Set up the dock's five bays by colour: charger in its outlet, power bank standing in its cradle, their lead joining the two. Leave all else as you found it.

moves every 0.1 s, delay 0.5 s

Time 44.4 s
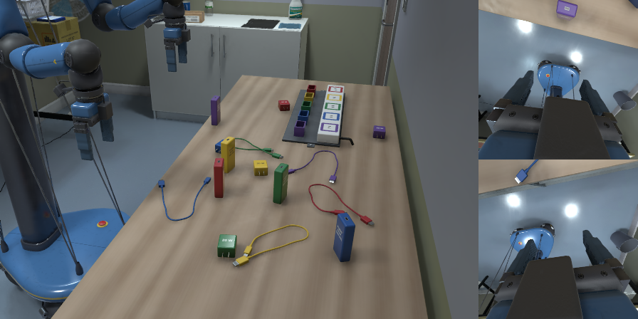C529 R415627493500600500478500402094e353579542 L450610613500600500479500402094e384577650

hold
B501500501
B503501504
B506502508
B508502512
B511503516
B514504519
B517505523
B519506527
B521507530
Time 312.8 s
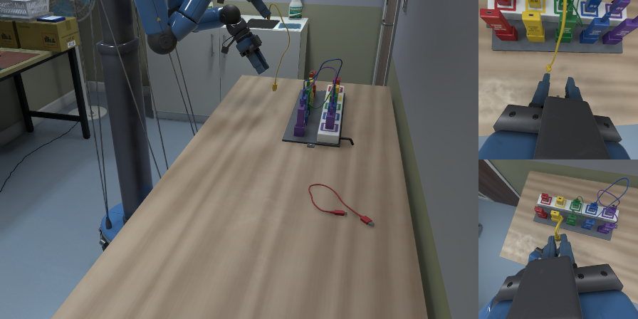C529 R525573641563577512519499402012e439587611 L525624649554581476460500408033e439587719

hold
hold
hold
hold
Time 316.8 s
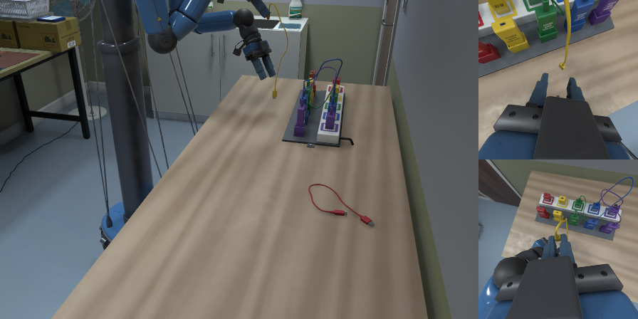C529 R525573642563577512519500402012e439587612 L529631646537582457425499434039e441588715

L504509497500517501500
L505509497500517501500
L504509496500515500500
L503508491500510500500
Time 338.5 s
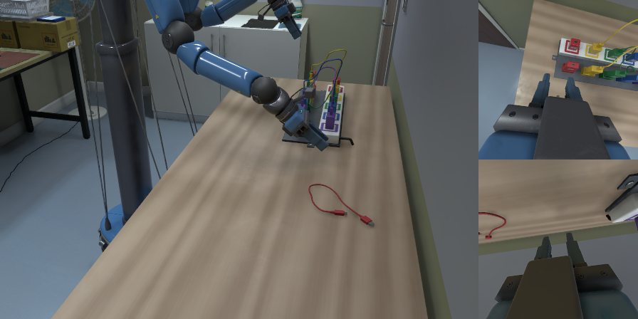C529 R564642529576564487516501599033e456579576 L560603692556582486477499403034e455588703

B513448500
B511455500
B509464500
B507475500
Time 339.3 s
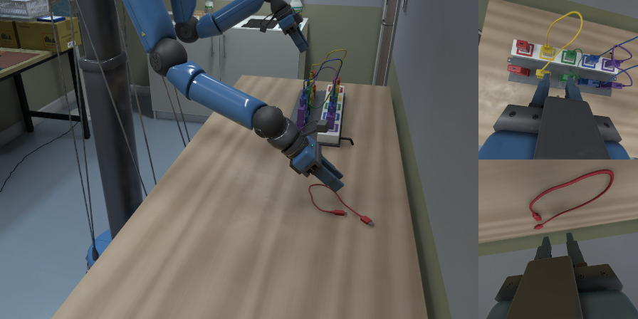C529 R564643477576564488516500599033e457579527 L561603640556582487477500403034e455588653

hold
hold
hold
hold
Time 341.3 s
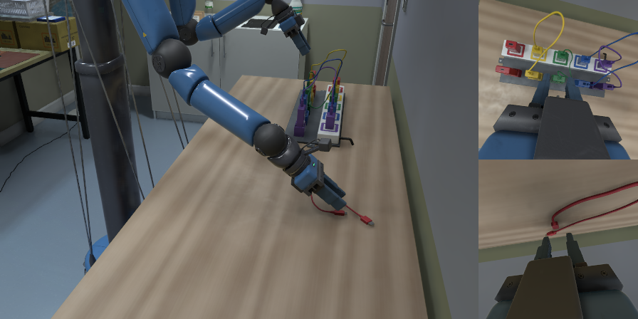C529 R565650470576564488516500599033e460577517 L561603633556582486477499403034e455588646

R499511499
R499513499
R499510500
R499506500
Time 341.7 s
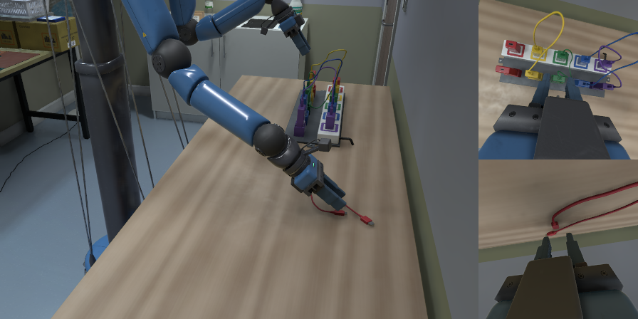C529 R564651470576564488516500599033e461577517 L561603633556582486477499403034e455588646

hold
R500501500500500500467
hold
hold
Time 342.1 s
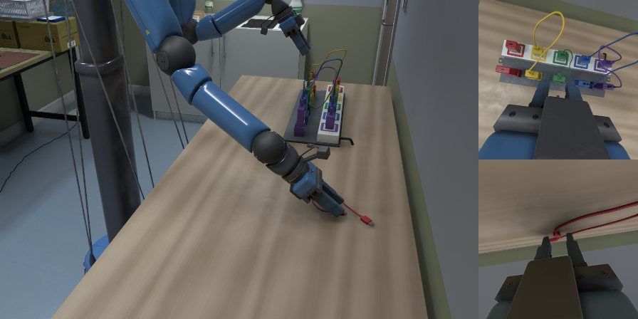C529 R564656470576564488516500599033e464574514 L561603633556582486477499403034e455588646

hold
hold
hold
hold
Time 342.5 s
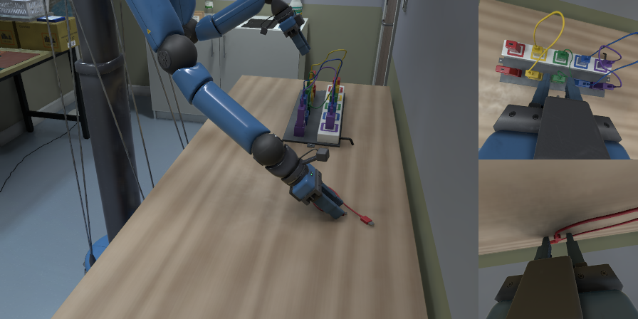C529 R564656470576564488516500599033e465574514 L561603633556582486477499403034e455588646

hold
R500498500 L497502496
R500495500499500500500 L494504490500501500500
R500490502497497500500 L488507482500502500500
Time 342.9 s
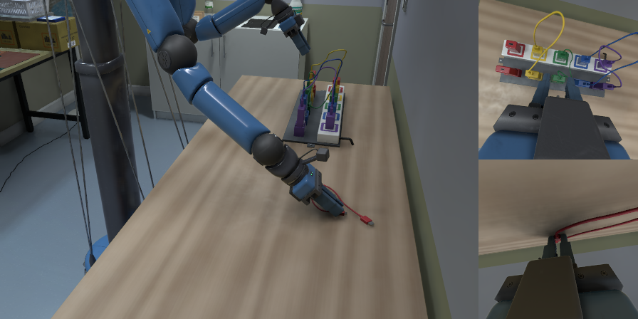C529 R564656470576564488516500599012e465574514 L561603633556582486477499403034e455588646

R499486504495494500500 L482510476500502500500
R496485506492492500500 L476513470500503500500
R495484508489490500500 L474514466500504499500
R495484510488488500500 L473515464500504499500
R494484512487486500500 L473515464500504500500
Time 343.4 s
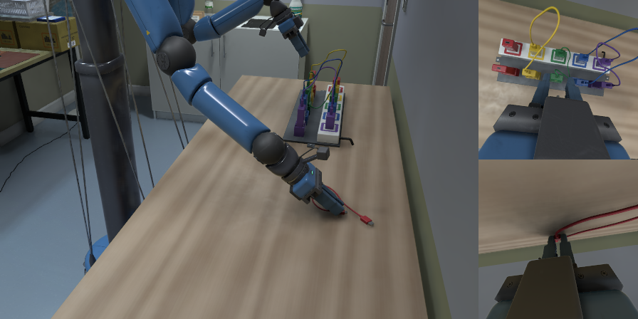C529 R564655470576564488515501599012e463575515 L559604630556582486476500403034e454588646

R493485514487486500500 L474515465500504500500
R493485515487487500500 L474516465499504500500
R493485516487487500500 L474515464499504500500
R491485517487486500500 L474515465499504500500
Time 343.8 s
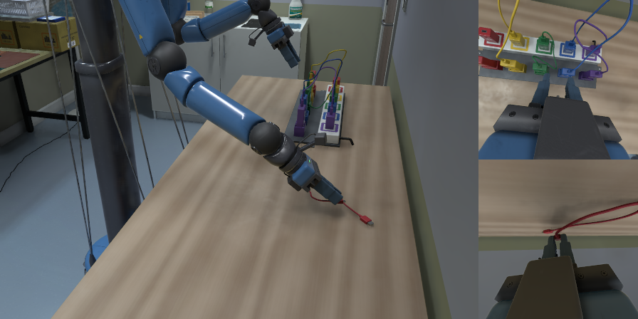C529 R562649473577563489502515599012e457579519 L549610616556581484471500404034e445588647

R490485518487486500500 L476514469499504500500
R491484518487487500500 L479512474500503500500
R491484519487487500500 L485508481500502500500
R490485520487487501500 L491504488499502500500
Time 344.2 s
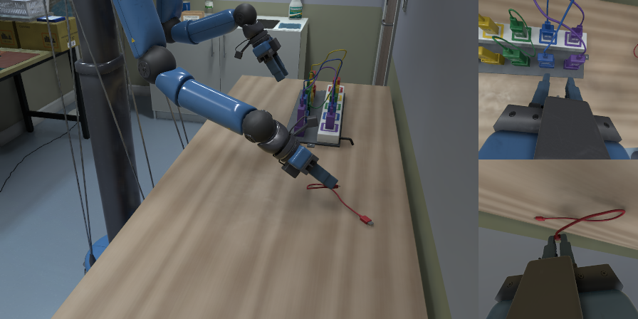C529 R559642479579561493482535592012e449583525 L537617600555581480466500406034e439587652

R489485521487487501500 L496502495
R489484520487486500500 L499501499
R489484520487486500500
R489484521487487500500
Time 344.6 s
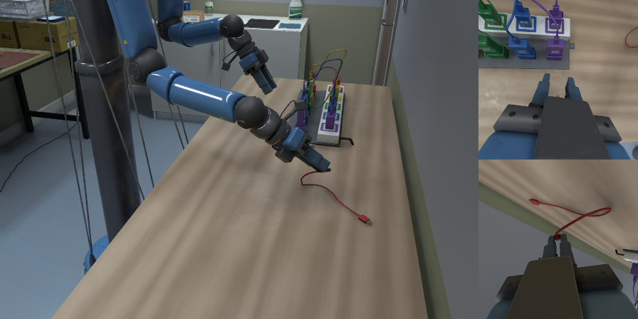C529 R554634488580560497462554575012e440586531 L527623586554581477461500408034e439587656

R489484521487487500500
R490484521487487501500
R490484521487487501500
R489485521487486500500
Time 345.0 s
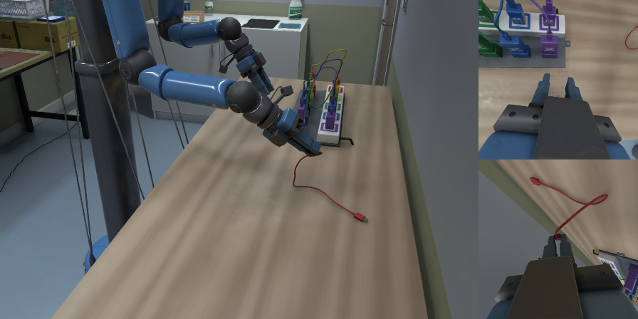C529 R549627497579561501448567553012e433588536 L526624585554581476460499408034e439587656

R489485522487486500500
R489484522487487500500
R489484522487487500500
R490484522487487501500
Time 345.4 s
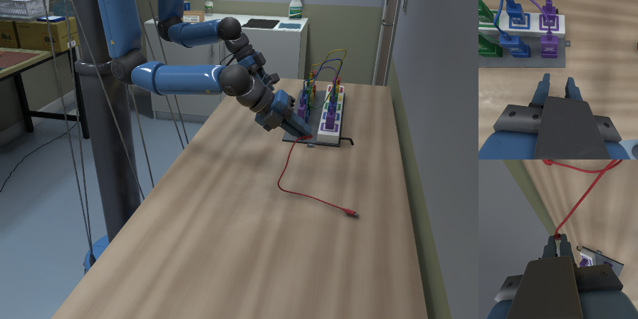C529 R545620507578562504439575527012e427588540 L526624585554581476460499408034e439587656

R490485522487486501500
R490485522488486500500
R490485522488487500500
R491484522487487500500
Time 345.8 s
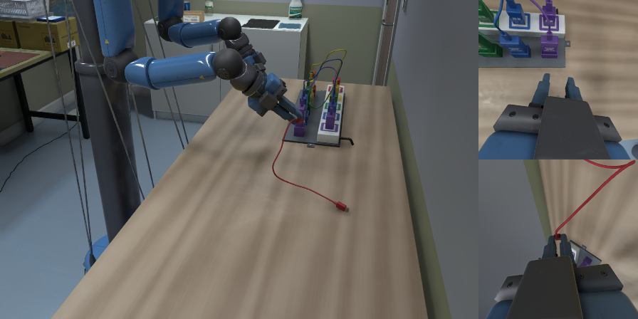C529 R540613516577563507437577498012e421588542 L526624585554581476460499408034e439587656

R491484522487486500500
R491485522487486500500
R492485522487487500500
R492484522488487500500
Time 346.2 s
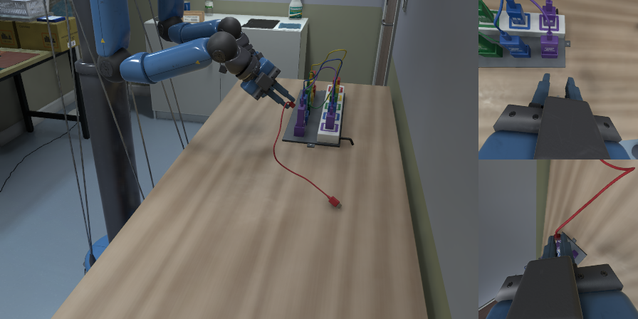C529 R535606526575566510440574470012e417588543 L526624585554581476460499408034e439587656

R493484522488486500500
R494485522487486500500
R494485523487486500500
R495485523488486500500
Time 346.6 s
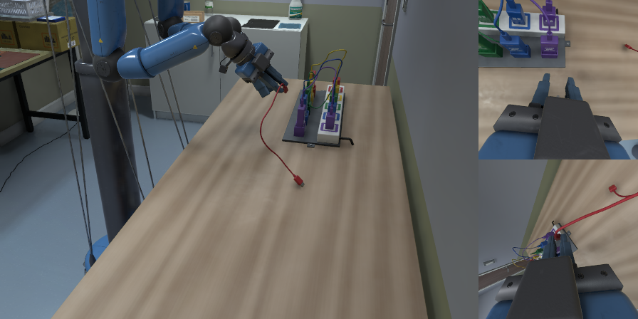C529 R531599536573568512449565444012e415588543 L526624585554581476460499408034e439587656

R496485523488486500500
R496485523487486500500
R497485524487486500500
R498485524488486500500
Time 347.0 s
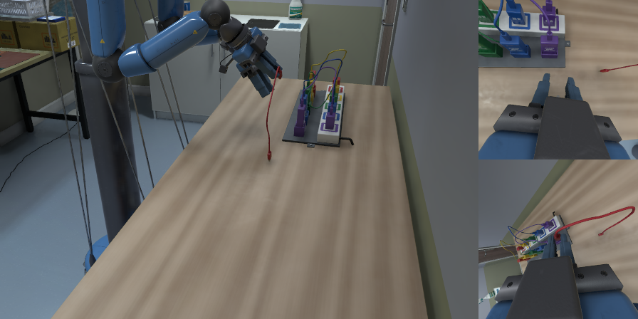C529 R528593546570570513463551423012e415588542 L526624585554581476460499408034e439587656

R498485525488486500500
R499485525488486500500
R500485525488486500500
R500485525488486499500
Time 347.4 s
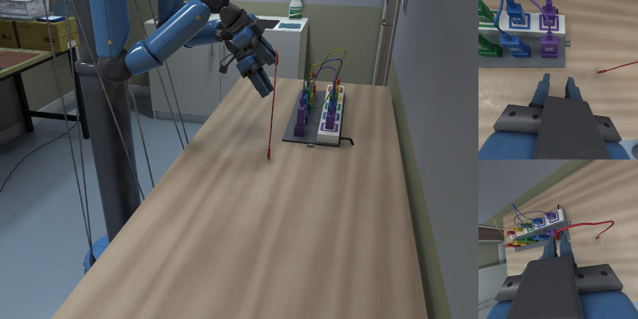C529 R526587555568572514479537409012e419588541 L526624585554581476460499408034e439587656

R501487523489488499500
R501489519491490500500
R501492513493492500500
R500495508496495500500
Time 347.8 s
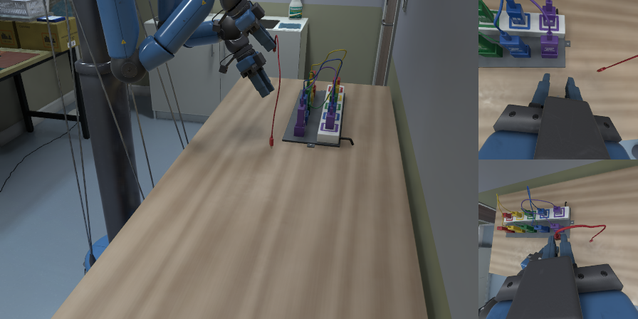C529 R525579568565575514502516401012e430588543 L526624585554581476460499408034e439587656

R500497504
hold
R500500500500500500500
hold
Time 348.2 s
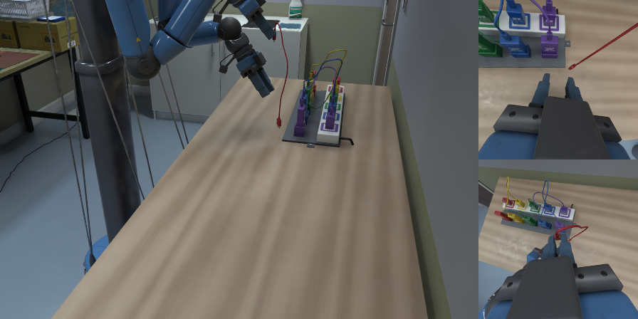C529 R526575576563576513517503401012e436587546 L526624585554581476460499408034e439587656

hold
hold
hold
B500502500
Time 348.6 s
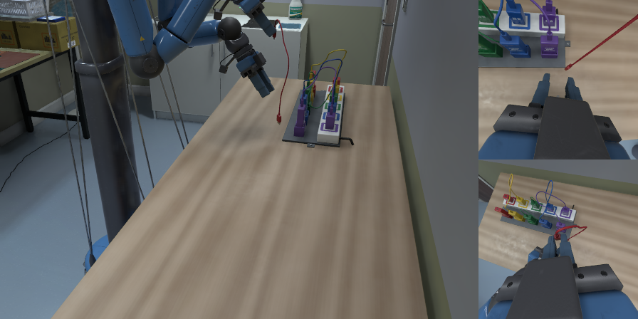C529 R526574577563577513520501402012e438587548 L526624585554581476460499408034e439587656

B499508500
B497515500
B496522500
B495528500
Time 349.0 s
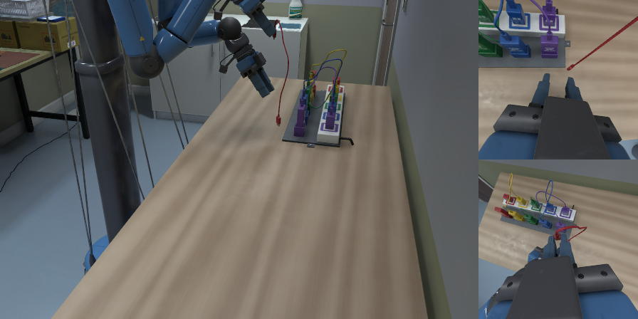C529 R526574577563577513520501402012e438587548 L526624585554581476460499408034e439587656

B494533500
R500499502499500500500 B493538500
B492542499
B492545499
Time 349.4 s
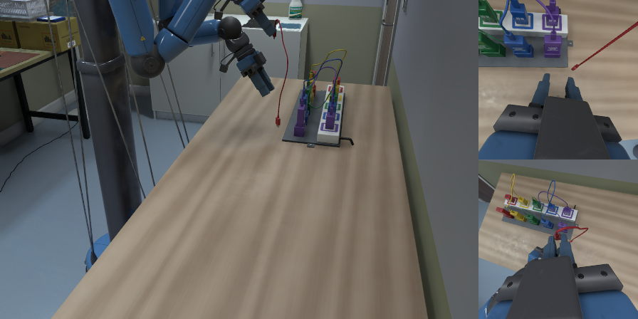C529 R526574582563577514520501402012e439587553 L526624590554581477460500408034e440587662

R500500501 B492547500
B491549500
B491550500
B491551500
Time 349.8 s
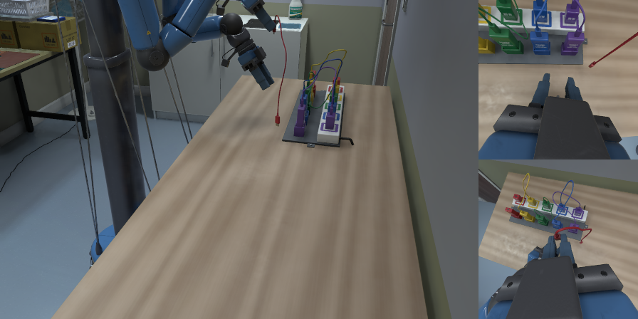C529 R527574597563577513520500402012e439587565 L527624605554581476460499408034e440587674

B491550500
B491549500
B492546500
B492543500
